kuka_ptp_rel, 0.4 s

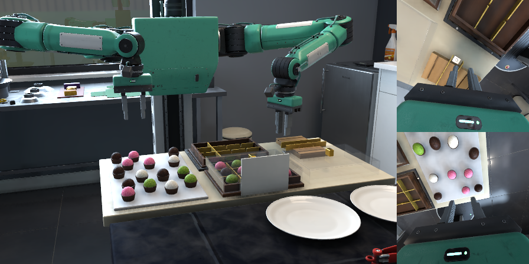R joints 103 47 -101 117 -83 85 -111, 504 -193 922, 0 0 -100, 0 -100 0, 39. L joints 102 60 -115 119 88 -74 -7, 491 293 831, 0 -1 -100, -91 -42 0, 24. Torso joints 543. Base. Camera 1707 -236 1205, -94 19 -28, 20 98 -2

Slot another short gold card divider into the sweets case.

R: PTP_REL {A1 0.09, A2 -0.02, A3 0.06, A4 -0.06, A5 0.13, A6 0.10, A7 -0.05}
L: PTP_REL {A1 0.10, A2 7.49, A3 -0.05, A4 -1.65, A5 -0.46, A6 -1.24, A7 -28.34}
SET_torso({t1 -1.2})
